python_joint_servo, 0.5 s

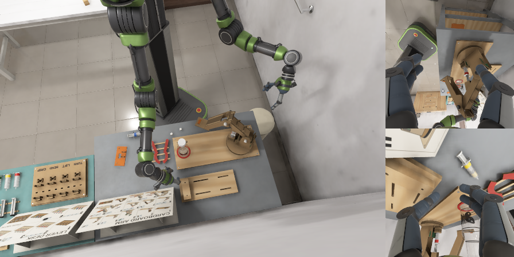R joints 54 14 67 48 -71 124, 444 -524 874, 8 34 -94, -100 6 -7, 37, tips 0 -28 145, 12 27 147, -12 27 147. L joints 0 27 76 43 -80 144, 638 102 1037, -18 -30 -94, 72 -69 9, 104, tips 0 61 146, 12 -60 147, -12 -60 147. Torso joints 780. Base. Camera 662 -618 2096, -23 29 -93, 81 59 -1
right.servo_j([0.941, 0.252, 1.168, 0.838, -1.233, 2.160])
right.gripper.move(0.037)
right.move_thumb(0.000, -0.028, 0.145)
right.move_index(0.012, 0.027, 0.147)
right.move_middle(-0.012, 0.027, 0.147)
left.servo_j([-0.002, 0.466, 1.323, 0.757, -1.394, 2.507])
left.gripper.move(0.104)
left.move_thumb(0.000, 0.061, 0.146)
left.move_index(0.012, -0.060, 0.147)
left.move_middle(-0.012, -0.060, 0.147)
torso.move(0.780)
base.move(0.000, 0.000, 0.000)

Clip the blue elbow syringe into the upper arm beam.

right.servo_j([0.938, 0.251, 1.170, 0.837, -1.231, 2.163])
right.gripper.move(0.038)
left.servo_j([0.000, 0.469, 1.316, 0.758, -1.393, 2.504])
left.move_thumb(0.000, 0.060, 0.146)
left.move_middle(-0.012, -0.059, 0.146)
base.move(0.017, 0.051, -0.157)
